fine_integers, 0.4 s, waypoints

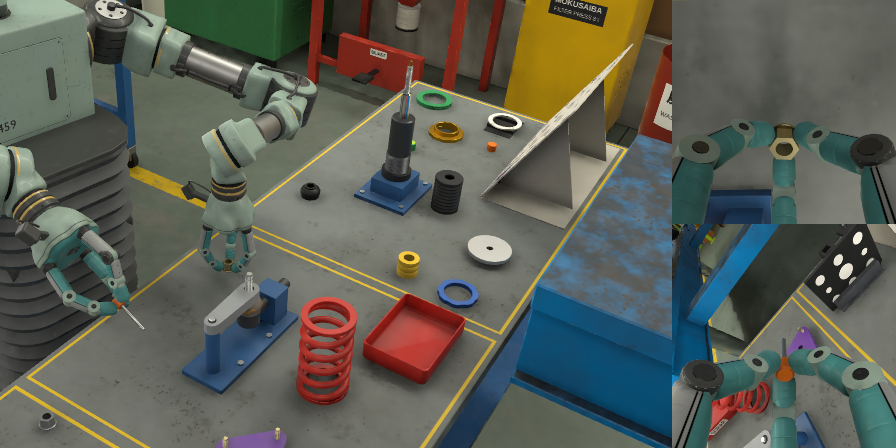R 593 -179 243, 90 8 -44, -40 -27 -88, 8, tips 0 -11 146, 11 6 146, -11 6 146. L 443 160 42, -1 0 -100, -63 78 0, 18, tips 0 17 147, 15 -8 147, -15 -8 147. Base. Camera 1343 -671 995, -51 64 -57, 75 66 7
59289,-17910,24295,-17828,12872,-10376,814,0,-1146,14565,1059,642,14599,-1059,636,14602,44289,16006,4157,10471,-29571,-32,1827,0,1725,14737,1506,-818,14684,-1475,-848,14713,0,0,0

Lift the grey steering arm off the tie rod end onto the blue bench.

59239,-17927,24336,-17816,12871,-10372,0,0,-130,14051,-744,-150,13499,833,-170,13406,44359,15779,13694,10270,-29646,-28,5763,0,3836,14665,3335,-1915,14611,-3301,-1866,14641,8,3,-1
